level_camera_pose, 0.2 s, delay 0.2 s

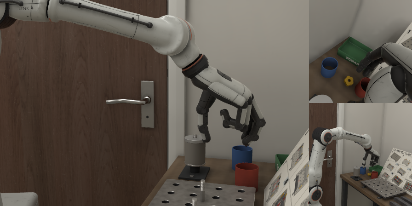R 179 264 978, 2 98 19, 100 0 -8, 76, tips 21 18 177, 33 115 178, 9 115 178, -14 57 94, -30 55 84. Camera 388, 0 18 98, 100 1 0
R545566494502598519600500492076t500500500i500500500m500500500r500500500l500500500

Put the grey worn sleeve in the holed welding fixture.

R534562493510595529594501465076
